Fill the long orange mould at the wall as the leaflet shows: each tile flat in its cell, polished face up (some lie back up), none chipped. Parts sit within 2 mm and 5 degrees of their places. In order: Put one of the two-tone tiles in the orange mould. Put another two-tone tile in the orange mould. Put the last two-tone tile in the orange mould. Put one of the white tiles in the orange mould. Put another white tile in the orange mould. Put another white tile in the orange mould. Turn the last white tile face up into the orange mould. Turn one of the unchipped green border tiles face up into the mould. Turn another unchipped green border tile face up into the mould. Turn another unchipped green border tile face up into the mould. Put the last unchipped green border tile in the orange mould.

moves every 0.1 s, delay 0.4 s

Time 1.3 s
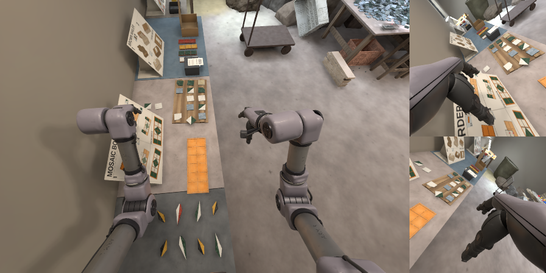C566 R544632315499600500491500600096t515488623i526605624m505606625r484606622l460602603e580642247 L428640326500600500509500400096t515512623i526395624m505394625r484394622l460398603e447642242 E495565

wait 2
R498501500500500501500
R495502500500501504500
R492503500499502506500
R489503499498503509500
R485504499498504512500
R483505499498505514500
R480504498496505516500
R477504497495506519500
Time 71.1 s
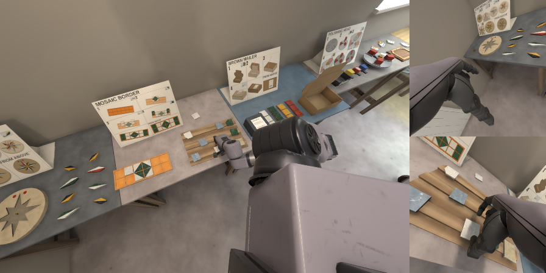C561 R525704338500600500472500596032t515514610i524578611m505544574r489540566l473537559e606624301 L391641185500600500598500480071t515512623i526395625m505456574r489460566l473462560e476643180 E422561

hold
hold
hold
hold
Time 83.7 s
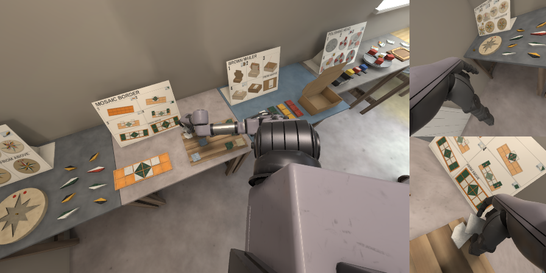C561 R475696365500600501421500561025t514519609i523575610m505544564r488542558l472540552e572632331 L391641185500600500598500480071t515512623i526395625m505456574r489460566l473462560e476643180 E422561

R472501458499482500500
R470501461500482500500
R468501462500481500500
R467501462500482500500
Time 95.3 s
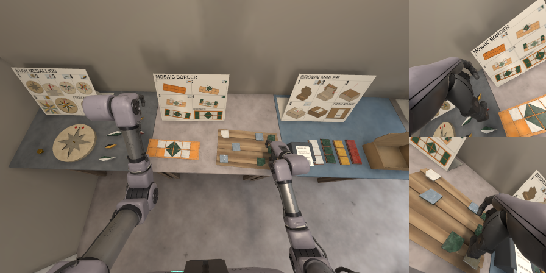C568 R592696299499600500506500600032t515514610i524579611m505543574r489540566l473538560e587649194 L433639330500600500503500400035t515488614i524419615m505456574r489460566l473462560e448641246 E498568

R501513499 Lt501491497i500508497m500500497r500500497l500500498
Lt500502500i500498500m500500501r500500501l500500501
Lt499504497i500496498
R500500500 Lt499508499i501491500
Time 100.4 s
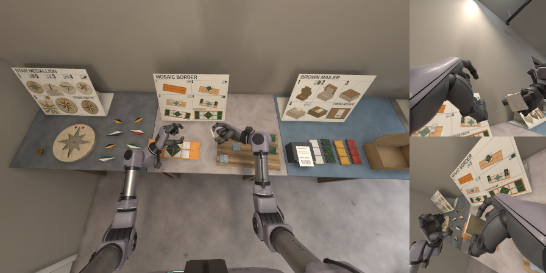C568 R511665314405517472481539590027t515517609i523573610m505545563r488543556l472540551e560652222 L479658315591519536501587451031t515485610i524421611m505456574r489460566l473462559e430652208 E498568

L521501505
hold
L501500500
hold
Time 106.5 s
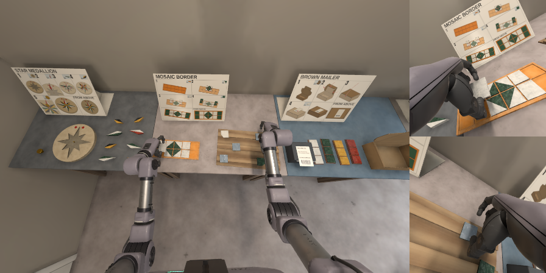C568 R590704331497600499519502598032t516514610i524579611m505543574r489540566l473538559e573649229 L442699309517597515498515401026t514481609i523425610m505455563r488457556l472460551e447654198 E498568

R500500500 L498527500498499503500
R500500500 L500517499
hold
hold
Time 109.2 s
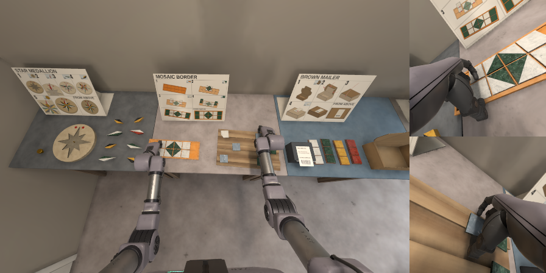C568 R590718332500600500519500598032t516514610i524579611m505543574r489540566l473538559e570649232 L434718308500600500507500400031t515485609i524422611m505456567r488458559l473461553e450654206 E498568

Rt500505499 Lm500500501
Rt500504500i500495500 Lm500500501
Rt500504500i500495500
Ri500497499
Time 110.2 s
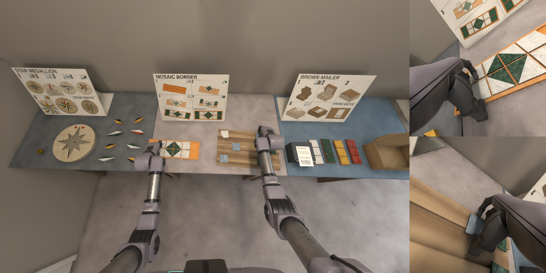C568 R590718332500600500519500598025t515518609i523574610m505543573r489540565l473538559e570649231 L434718308500600500507500400031t515485610i524421611m505456574r489460566l473463559e450654206 E498568

R482461497497500509500m500500497r500501497l500500498 L512467500508506491500
R472466496496499514500 L514472500510507489500
R466477495495499517500m500500497r500501497l500501498 L516480500511507488500
R465482494495499518500 L517483500512508487500
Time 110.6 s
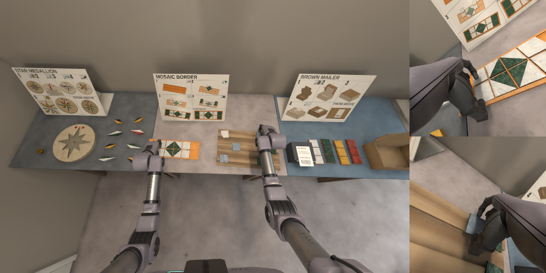C568 R590712332500600500519500598025t515519609i523574610m505543569r489540561l473538556e571649230 L434712308500600502507502400031t515485610i524421611m505456574r489460566l473463559e450654204 E498568

R465483494495499519500 L516484500512508487500
R464483495495499519500m500501498r500501499l500501498 L516485500512508488500
R465483495495499519500 L517485501512508488500
R465483495495499519500 L516484501512508487500
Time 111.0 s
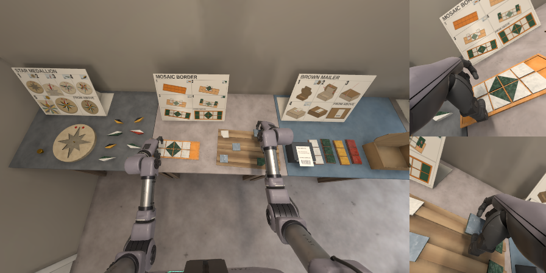C568 R579698330482598495517508598025t515519609i523574610m505543566r488541558l473538554e572649228 L441701308516598514499515401031t515485610i524421611m505456574r489460566l473463559e447654198 E498568

R464484495495499519500 L516484501512508487500
R463483495495499520500 L517484501512508487500
R465484495495499519500 L516485501511508487500
R465484495495499519500 L516486501511508487500
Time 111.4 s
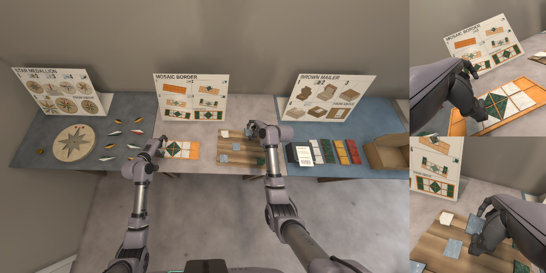C568 R563690327456589488512519597026t515519609i523574610m505544563r488542556l472539551e571650228 L449693309535589528491533406031t515485610i524421611m505456574r489460566l473463559e441653193 E498568

R462484494495499519500 L516485501512508487500
R464484495495499519500 L516485502512508487500
R464484494495499519500 L517485502512508487500
R463484495495499519500 L517485503512508487500
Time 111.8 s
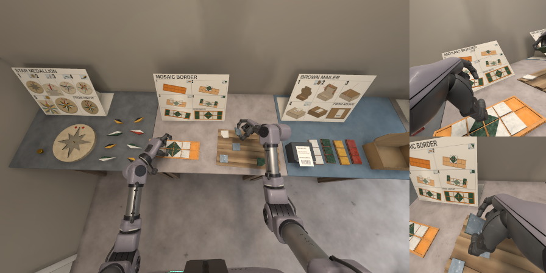C568 R547683324434573482505528596026t515519609i523574610m505544563r488543556l472539551e569650229 L457686310554576537488551415031t515485610i524421611m505456574r489460566l473463559e434652192 E498568

R464485494495499519500 L516486502511508487500
R464485494495499518500 L516486502511508487500
R464485494495499518500 L517485503512508487500
R464485495496499518500 L517485503512508488500
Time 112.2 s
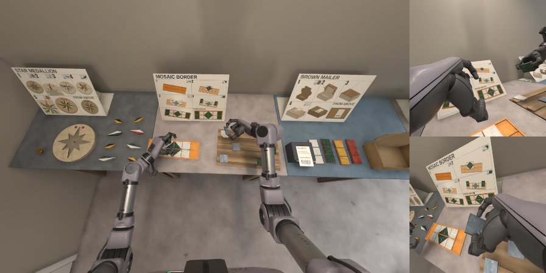C568 R530675322417550476494535594026t515519609i523574610m505544563r488543556l472539551e565650228 L465679310571557542490567426031t515485610i524421611m505456574r489460566l473463559e429651194 E498568

R465486495496500518500 L518485503512508488500
R470488495496500515500 L518486503512508488500
R479492496497500511500 L518486503511508488500
R489495498 L522486505510508489500
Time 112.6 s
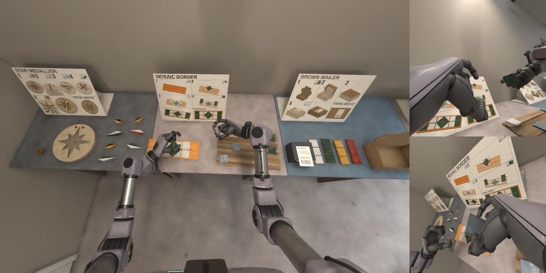C568 R513667319407524472483539591026t515519609i523574610m505544563r488543556l472539551e559651228 L473671311584535541496580440031t515485610i524421611m505456574r489460566l473463559e428652202 E498568

L527489506509507490500
L528493507506504494500
L525497507
L514500504500501500500
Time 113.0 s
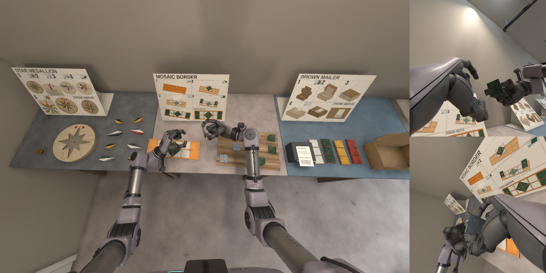C568 R500661317404502471474539588026t515519609i523574610m505544563r488543556l472539551e552651226 L481664312593512535505589456031t515485610i524421611m505456574r489460566l473463559e434652213 E498568

hold
hold
hold
L508500504502500499500
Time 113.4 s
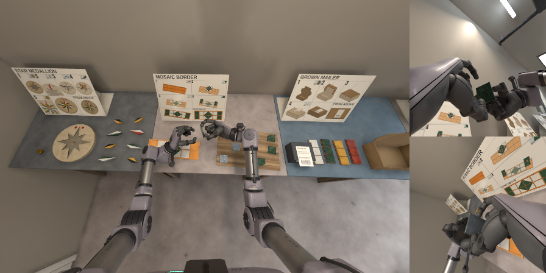C568 R500660316404501471474539588026t515519609i523574610m505544563r488543556l472539551e551651226 L493660315596500529511593464031t515485610i524421611m505456574r489460566l473463559e442651222 E498568

L515499508503499498500
L516499508502499498500
L512500504
hold
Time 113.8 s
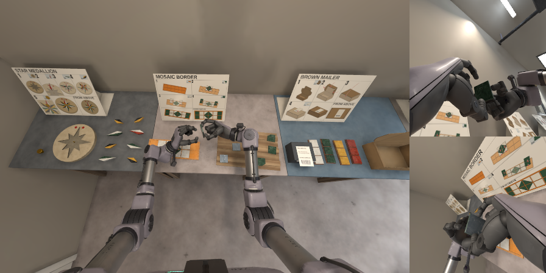C568 R500660316404501471474539588026t515519609i523574610m505544563r488543556l472539551e551651226 L494660315596500529511592463031t515485610i524421611m505456574r489460566l473463559e443651223 E498568

L502500501
L500500501
hold
Lt500498499i500502499
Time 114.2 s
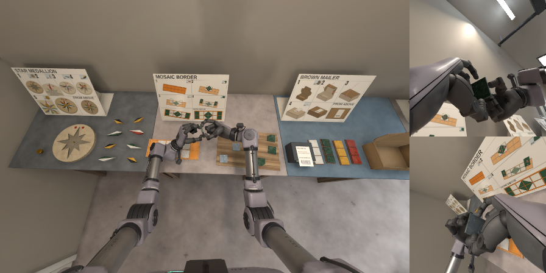C568 R500660317404501471474538588026t515519609i523574610m505544563r488543556l472539551e551651226 L500660318596497529513593466031t515485610i524421611m505456574r489460566l473463559e447649228 E498568

Lt500495499i499505499
Rt503512497m500501499l500501500
Li500504499
Lt500497499i500500499
Lt500495499i500502499m500500498r500499499l500500499
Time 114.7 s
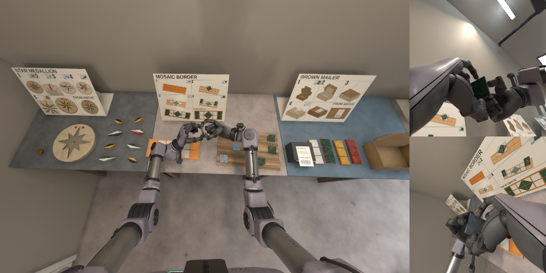C568 R500660316404501471474539588026t515519609i523574610m505544563r488543556l472539551e551651226 L500660318596497529513593466031t515485609i524422611m505456574r489460566l473463559e448649228 E498568

Lm500500497r500499498l500500498
Lt501495499i500504499m500500497r500500497
Lm500500497r500500497l500500498
Ll500499498
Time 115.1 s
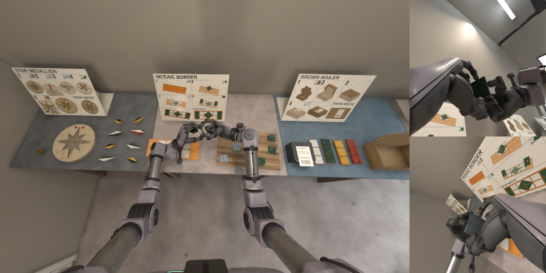C568 R500661316404501471474538588026t516519609i523575610m505545562r488543556l472540551e551651226 L500660318596497530513593466026t515482609i524424610m505456574r489460566l473463559e448649228 E498568

Lm500500498
Rt501509498i499492498
R500501500t500503499i500497499
R500502500t500499500i500501500 L500501500
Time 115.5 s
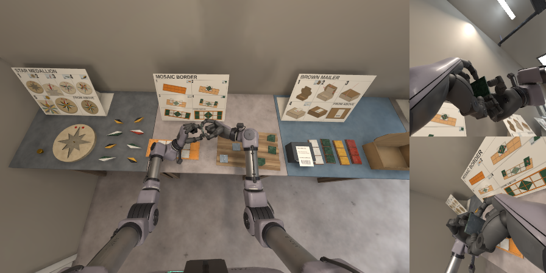C568 R500660317404501471474538588026t516518609i523575610m505545562r488543556l472540551e551651226 L500660318596497530513593466025t515480608i524424610m505456570r489460562l473463557e448649228 E498568

Lt501494499i500505499m500500499r500499499l500500499
R500502500t500499500i500502500 L500501500
Rt500498500i500502500 Lt500492499i499507498m500500498r500499498l500499498
R502501501t500496501i500503502 L498502500
R513501504500499500500 L487502497t501491498i500508497m500500497r500499498l500499498
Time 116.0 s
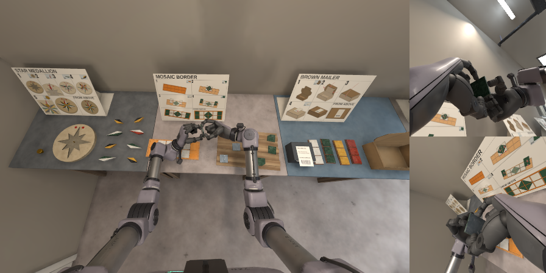C568 R500661317404501471474539588027t516518609i523575610m505545562r488543556l472540551e551651226 L500660318596497529513593466025t515481608i524425610m505456569r489460562l473462556e448649228 E498568

R525501508502498500500i500502501m500499505r500499504l500499503 L475502493499500501500
R529505507506495497500m500499506r500498506l501498505 L468506493496497505500t502490498i499510497m500499498r500499498l500500498
R526509505510492494500t499500500r500497507l501498506 L466511495492494509500
R519511502513490493500m500500506r500499505l500499505 L469513498489493511500t502489497m500499498r500500498l500499499
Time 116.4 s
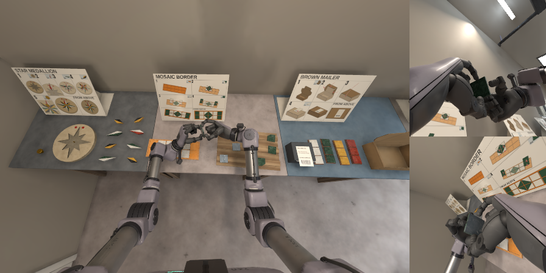C568 R501661317404501471473539588031t516515609i524578611m505545562r488543556l472540551e552651226 L499661318595497530513593466025t514480609i524424610m505456567r488458560l473461554e447649228 E498568

R515512501514489492500m500500506r500500504l500499504 L473513501488492511500
R513512500513490492500 L476513502489492511500
R514512500514489492500m500500503 L476514501489492512500
R513512500514489492500r500500501 L476514501488492512500
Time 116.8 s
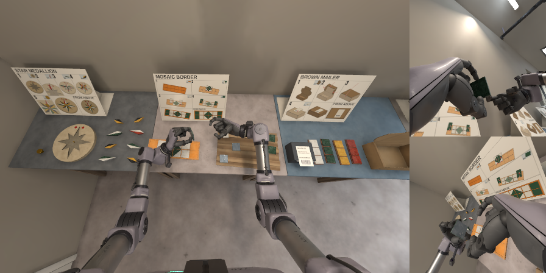C568 R512665319408510463467530589032t516514610i524579611m505544568r489540563l473538556e563649232 L485665315593509535506591459025t515480609i524424610m505455565r488457558l472461552e438651220 E498568

R512511500514489491500 L476514502488491512500
R512511499513489491500 L476514502489492512500
R513512499513489492500 L476515502488492513500
R513512500514489492500 L476514503488492513500
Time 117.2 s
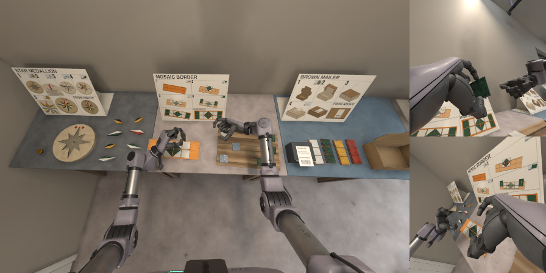C568 R519671319417529453455516588032t515514610i524579611m505544574r489540565l473537559e567646238 L474672316586532541497583444025t515480609i524424610m505455563r488458557l472460552e431652210 E498568

R513512499514489492500 L477513503489491512500
R512511499513490492500 L477514502489491512500
R512512498513489492500 L478515502488492512500
R512512498514489492500 L478515503488492512500
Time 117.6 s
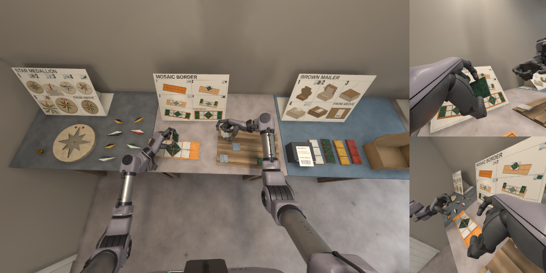C568 R525677318430549448443505582032t515514610i524579611m505544574r489540566l473537559e568644243 L463679317572554543490570429025t515480609i524424610m505455563r488458557l472460552e427651203 E498568

R512511499514489492500 L477515504489492513500
R512512498513489492500 L477515504489492513500
R511512498513489492500 L477515504488492513500
R512512498514489492500 L478515503488492513500
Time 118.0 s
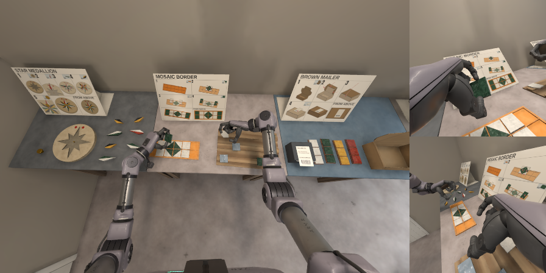C568 R531683318445567450430496571032t515514610i524579611m505544574r489540566l473537559e568642246 L452686318556572540489554417025t515480609i524424610m505455563r488458557l472460552e428652200 E498568

R512512498514489492500 L478516503488491513500
R512513497513490492500 L478517503488492513500
R512513497513489492500 L477517504487492513500
R512513497514489492500 L478517504487492513500
